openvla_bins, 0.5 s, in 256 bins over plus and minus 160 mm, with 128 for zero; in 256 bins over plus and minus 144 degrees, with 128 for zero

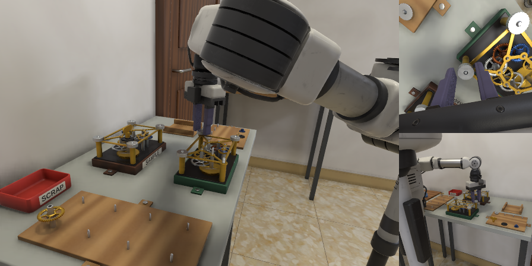R 6 -13 676, -6 94 32, 64 29 -71, 30. Base. Camera 294, 6 -94 -33

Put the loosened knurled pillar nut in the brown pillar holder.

128 128 128 125 180 146 71 128 128 128
